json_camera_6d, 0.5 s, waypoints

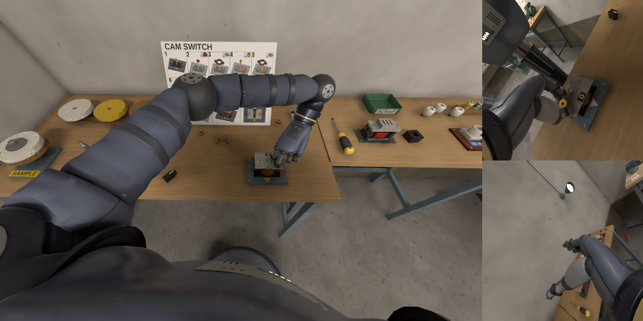R 504 -63 124, -20 -79 58, 98 -17 11, 96, tips 15 -12 123, 21 106 124, 4 106 125, -13 107 122, -28 104 102. L 126 -6 550, 0 57 82, 58 -67 46, 13, tips 16 -34 124, 24 -60 125, 7 -63 125, -10 -43 56, -22 -42 51. Head 14 56. Camera 1395, 0 -56 -83
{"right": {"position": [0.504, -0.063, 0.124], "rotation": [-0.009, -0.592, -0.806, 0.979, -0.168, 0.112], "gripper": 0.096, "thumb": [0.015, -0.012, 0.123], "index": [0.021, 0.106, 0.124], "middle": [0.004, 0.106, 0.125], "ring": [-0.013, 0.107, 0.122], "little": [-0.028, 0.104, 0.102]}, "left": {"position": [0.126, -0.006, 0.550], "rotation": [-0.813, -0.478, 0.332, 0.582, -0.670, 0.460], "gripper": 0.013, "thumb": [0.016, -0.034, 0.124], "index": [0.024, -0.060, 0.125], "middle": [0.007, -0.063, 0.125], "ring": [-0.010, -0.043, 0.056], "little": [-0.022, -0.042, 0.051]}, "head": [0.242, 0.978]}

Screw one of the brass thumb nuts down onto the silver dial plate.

{"right": {"position": [0.505, -0.062, 0.123], "rotation": [-0.009, -0.591, -0.806, 0.979, -0.167, 0.112], "gripper": 0.096, "thumb": [0.015, -0.012, 0.123], "index": [0.021, 0.106, 0.124], "middle": [0.004, 0.106, 0.125], "ring": [-0.013, 0.107, 0.122], "little": [-0.028, 0.104, 0.102]}, "left": {"position": [0.126, -0.009, 0.544], "rotation": [-1.000, 0.021, -0.017, -0.027, -0.831, 0.556], "gripper": 0.020, "thumb": [0.016, -0.030, 0.123], "index": [0.024, -0.064, 0.124], "middle": [0.007, -0.067, 0.125], "ring": [-0.010, -0.042, 0.056], "little": [-0.022, -0.041, 0.051]}, "head": [0.240, 0.978]}
